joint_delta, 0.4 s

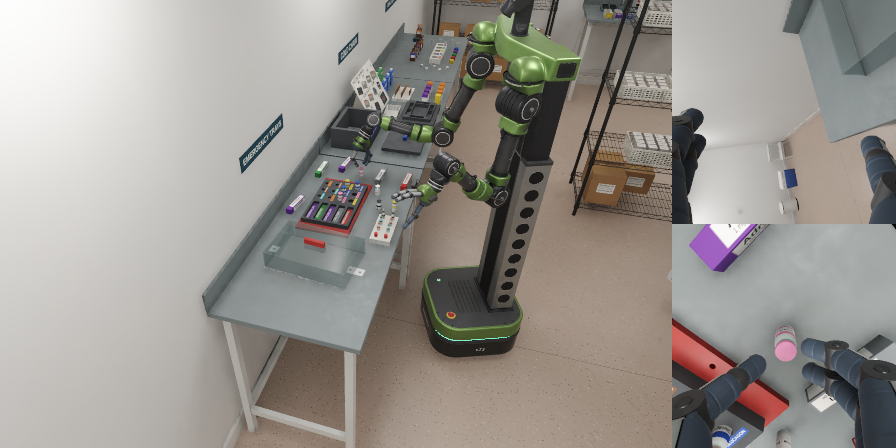R joints 17 13 91 27 -74 138, 585 -324 81, 0 0 -100, -91 -42 0, 29, tips 0 -24 146, 12 22 147, -12 22 147. L joints 25 0 135 -1 -104 -2, 528 430 318, 86 40 -33, -31 -11 -94, 126, tips 0 75 145, 12 -74 147, -12 -74 147. Torso joints 736. Base. Camera 852 1838 1364, -5 -79 -61, -100 7 -2

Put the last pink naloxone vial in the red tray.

R500493451509553471501t500500500i500500500m500499500
